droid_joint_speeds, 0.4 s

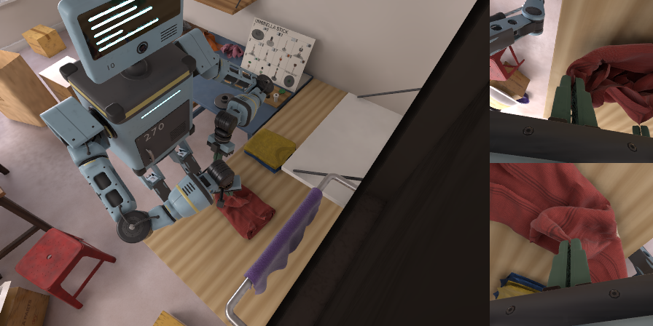R joints 78 17 -77 100 -109 89 -56, 397 7 900, -8 17 -98, -72 -69 -6, 2. L joints 55 45 -68 140 -121 81 -4, 252 86 900, -3 -40 -92, 100 2 -4, 4. Torso joints 481. Base. Camera 813 -345 1854, -39 43 -81, 77 63 -4

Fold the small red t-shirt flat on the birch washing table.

[-0.03, 0.08, 0.03, 0.07, 0.00, -0.03, 0.06, 1.00, 0.00, 0.00, 0.00, 0.00, 0.00, 0.00, 0.00, 0.98, 0.000, 0.000, 0.000, 0.000]
